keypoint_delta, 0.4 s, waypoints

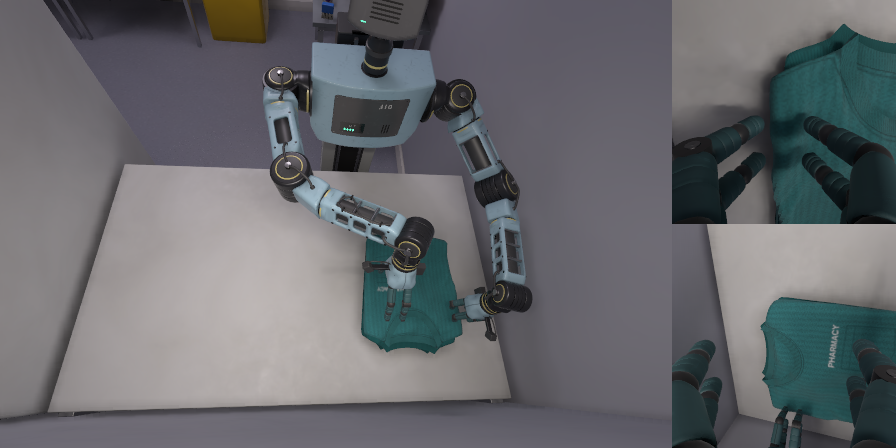R 214 805 201, 0 97 -26, -1 26 96, 112, tips 19 -66 131, 19 66 131, -19 66 131, -19 -66 131. L 467 962 181, -11 99 0, -99 -11 -2, 32, tips 18 24 131, 19 -24 131, -19 -25 131, -19 24 131. Base. Camera 1056, 8 90 43, 100 -9 0

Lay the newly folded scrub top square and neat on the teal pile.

R500500500i500500500m500500500r500501500 L501532500495500499504501499t500500500i500500500m500500500r500500500 B500500500
